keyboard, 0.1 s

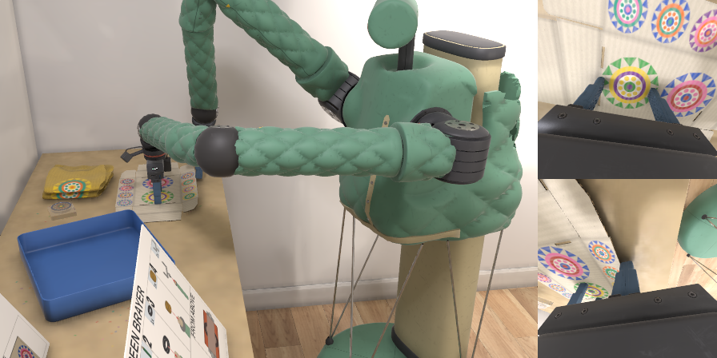R -225 803 1828, -10 95 -30, 98 15 15, 0. L -336 812 1704, 0 100 0, -14 0 99, 77. Base. Camera 825, 0 41 91, 100 0 0

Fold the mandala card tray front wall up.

R> a5 r7 k1 j1 z5
